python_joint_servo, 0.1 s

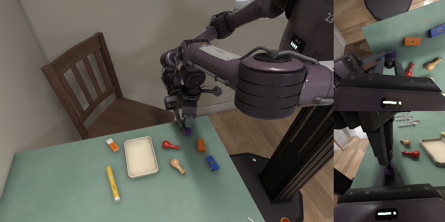R joints 31 45 -51 83 -63 27 -169, 429 -85 19, -11 89 -45, 99 12 -1, 24. L joints 91 0 -108 85 -72 2 160, 423 -62 61, 0 0 -100, 26 97 0, 26. Torso joints 733. Camera 570 446 642, -9 -70 -71, -99 14 -1
right.servo_j([0.544, 0.786, -0.886, 1.444, -1.102, 0.464, -2.953])
right.gripper.move(0.024)
left.servo_j([1.586, 0.006, -1.881, 1.490, -1.262, 0.036, 2.795])
left.gripper.move(0.026)
torso.move(0.733)

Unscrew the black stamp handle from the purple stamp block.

right.servo_j([0.543, 0.786, -0.888, 1.443, -1.101, 0.462, -2.956])
right.gripper.move(0.001)
left.servo_j([1.586, -0.001, -1.888, 1.482, -1.257, 0.040, 2.761])
left.gripper.move(0.037)
